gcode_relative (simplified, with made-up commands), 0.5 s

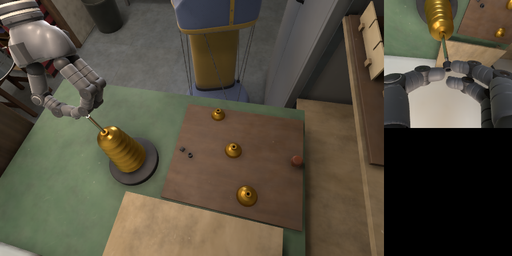R 794 -366 1274, 49 12 -86, 5 98 17, 4, tips 0 -16 159, 15 13 160, -15 8 159. Base. Camera 1039 -103 1624, -47 -7 -88, 5 99 -10

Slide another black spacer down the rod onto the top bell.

G91 G1 X-0.3 Y-0.1 Z-15.4 A0.0 B0.0 C0.0 S0.0
